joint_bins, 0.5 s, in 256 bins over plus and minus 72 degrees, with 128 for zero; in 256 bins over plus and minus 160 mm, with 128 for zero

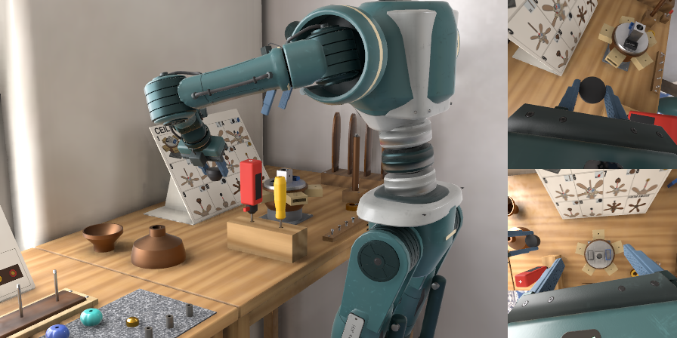R joints 60 50 -50 121 65 -100 47, 457 -211 1102, 34 5 -94, 17 -99 0, 110. L joints 73 33 -96 90 97 -37 -33, 499 8 962, 13 -65 -75, -98 -18 -1, 44. Torso joints 503. Base. Camera -518 1308 1358, 55 -80 -23, -83 -56 -1

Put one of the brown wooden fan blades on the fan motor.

128 128 128 128 128 128 128 255 121 159 129 154 127 130 119 79 128 128 128 128
